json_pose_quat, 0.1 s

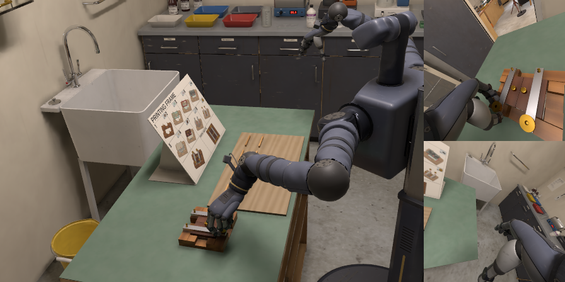R 537 -246 293, 0 0 -100, 100 0 0, 96, tips 15 -12 123, 21 106 124, 4 106 125, -13 107 122, -28 104 102. L 225 566 56, 1 0 -100, -16 -99 0, 24, tips 15 -27 124, 24 -66 125, 6 -66 125, -10 -40 66, -21 -39 59. Base. Camera -607 1228 966, 68 -54 -50, -65 -75 -8
{"right": {"position": [0.537, -0.246, 0.293], "rotation": [0.000, -0.707, -0.707, 0.000], "gripper": 0.096, "thumb": [0.015, -0.012, 0.123], "index": [0.021, 0.106, 0.124], "middle": [0.004, 0.106, 0.125], "ring": [-0.013, 0.107, 0.122], "little": [-0.028, 0.104, 0.102]}, "left": {"position": [0.225, 0.566, 0.056], "rotation": [0.001, -0.997, 0.080, -0.003], "gripper": 0.024, "thumb": [0.015, -0.027, 0.124], "index": [0.024, -0.066, 0.125], "middle": [0.006, -0.066, 0.125], "ring": [-0.010, -0.040, 0.066], "little": [-0.021, -0.039, 0.059]}, "base": [0.000, 0.000, 0.000]}

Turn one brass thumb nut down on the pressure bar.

{"right": {"position": [0.537, -0.247, 0.293]}, "left": {"gripper": 0.017, "thumb": [0.015, -0.030, 0.124], "index": [0.024, -0.061, 0.125], "middle": [0.006, -0.061, 0.125], "ring": [-0.010, -0.040, 0.065]}}
